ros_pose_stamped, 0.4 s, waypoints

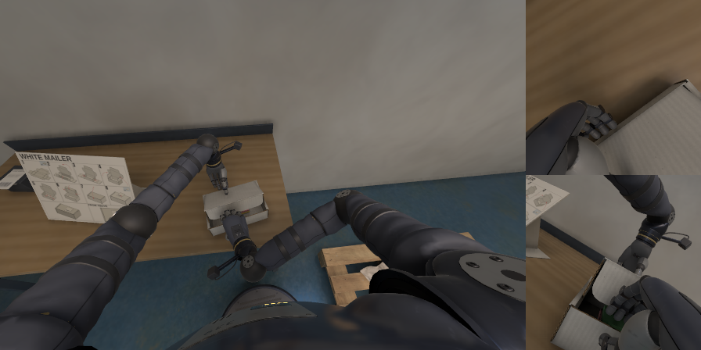R 404 68 891, 48 27 -83, 84 11 53, 25, tips 15 26 124, 21 67 125, 4 66 125, -13 67 121, -27 70 109. L 563 56 900, -62 -8 -78, -77 -9 63, 66, tips 14 -6 124, 21 -86 125, 4 -86 125, -13 -87 122, -27 -89 109. Base. Head -12 52. Camera 123 -15 1521, 61 -12 -78, -20 -98 0
right_pose: {position: {x: 0.4040, y: 0.0682, z: 0.8913}, orientation: {x: 0.611, y: 0.737, z: 0.270, w: 0.105}}
right_gripper: {position: 0.0251}
right_thumb: {thumb_x: 0.0145, thumb_y: 0.0263, thumb_z: 0.1241}
right_index: {index_x: 0.0210, index_y: 0.0666, index_z: 0.1253}
right_middle: {middle_x: 0.0042, middle_y: 0.0661, middle_z: 0.1250}
right_ring: {ring_x: -0.0127, ring_y: 0.0670, ring_z: 0.1214}
right_little: {little_x: -0.0272, little_y: 0.0698, little_z: 0.1090}
left_pose: {position: {x: 0.5634, y: 0.0564, z: 0.8998}, orientation: {x: 0.707, y: -0.625, z: -0.218, w: 0.250}}
left_gripper: {position: 0.0659}
left_thumb: {thumb_x: 0.0143, thumb_y: -0.0055, thumb_z: 0.1241}
left_index: {index_x: 0.0214, index_y: -0.0864, index_z: 0.1250}
left_middle: {middle_x: 0.0035, middle_y: -0.0864, middle_z: 0.1246}
left_ring: {ring_x: -0.0126, ring_y: -0.0872, ring_z: 0.1218}
left_little: {little_x: -0.0274, little_y: -0.0889, little_z: 0.1093}
base: {forward: 0.0000, left: 0.0000, turn_left: 0.000}
head: {pan: -0.202, tilt: 0.902}

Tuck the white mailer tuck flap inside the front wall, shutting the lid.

right_pose: {position: {x: 0.4003, y: 0.0674, z: 0.8919}, orientation: {x: 0.611, y: 0.736, z: 0.271, w: 0.104}}
right_gripper: {position: 0.0273}
right_thumb: {thumb_x: 0.0145, thumb_y: 0.0257, thumb_z: 0.1241}
right_middle: {middle_x: 0.0044, middle_y: 0.0705, middle_z: 0.1264}
right_ring: {ring_x: -0.0127, ring_y: 0.0669, ring_z: 0.1214}
right_little: {little_x: -0.0271, little_y: 0.0699, little_z: 0.1090}
left_pose: {position: {x: 0.5586, y: 0.0556, z: 0.8910}, orientation: {x: 0.724, y: -0.641, z: -0.166, w: 0.192}}
left_gripper: {position: 0.0509}
left_thumb: {thumb_x: 0.0153, thumb_y: -0.0146, thumb_z: 0.1250}
left_index: {index_x: 0.0218, index_y: -0.0870, index_z: 0.1250}
left_middle: {middle_x: 0.0035, middle_y: -0.0864, middle_z: 0.1256}
left_ring: {ring_x: -0.0126, ring_y: -0.0870, ring_z: 0.1218}
left_little: {little_x: -0.0274, little_y: -0.0885, little_z: 0.1091}
base: {forward: 0.0000, left: 0.0000, turn_left: -0.001}
